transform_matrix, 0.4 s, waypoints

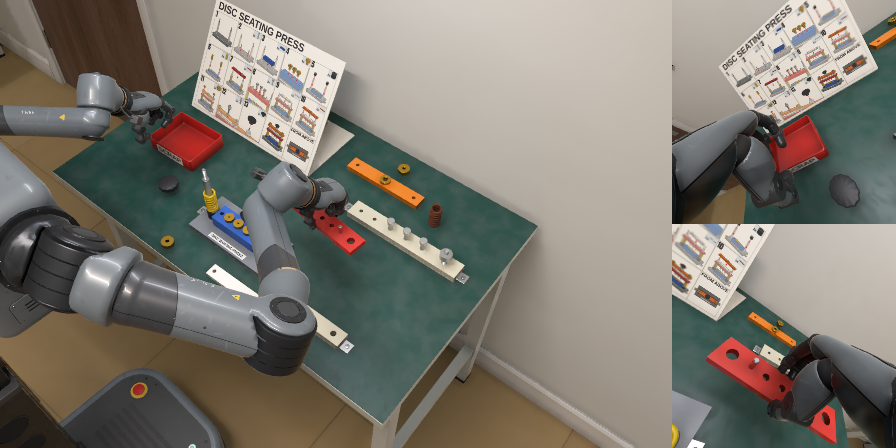R 581 -201 144, 0 0 -100, 100 -5 0, 38, tips 16 17 123, 26 71 125, 6 71 124, -14 42 56. L 490 259 144, 0 0 -100, -97 -26 0, 19, tips 17 -22 108, 26 -70 109, 6 -44 75, -13 -40 67. Base. Camera -29 -815 1222, 45 42 -79, 69 -73 0
right matrix: 0.049 0.999 0.005 0.581 0.999 -0.049 0.001 -0.201 0.001 0.005 -1.000 0.144; gripper: 0.038; thumb: 0.016 0.017 0.123; index: 0.026 0.071 0.125; middle: 0.006 0.071 0.124; ring: -0.014 0.042 0.056
left matrix: 0.255 -0.967 0.000 0.490 -0.967 -0.255 -0.002 0.259 0.002 0.000 -1.000 0.144; gripper: 0.019; thumb: 0.017 -0.022 0.108; index: 0.026 -0.070 0.109; middle: 0.006 -0.044 0.075; ring: -0.013 -0.040 0.067
base: 0.000 0.000 0.000

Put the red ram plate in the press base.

right matrix: -0.058 0.998 0.000 0.512 0.998 0.058 0.002 -0.076 0.002 0.000 -1.000 0.221; gripper: 0.023; thumb: 0.019 0.046 0.116; index: 0.025 0.056 0.121; middle: 0.006 0.057 0.119; ring: -0.013 0.042 0.056
left matrix: 0.256 -0.967 0.000 0.490 -0.967 -0.256 -0.001 0.259 0.001 0.000 -1.000 0.144; ring: -0.013 -0.040 0.066
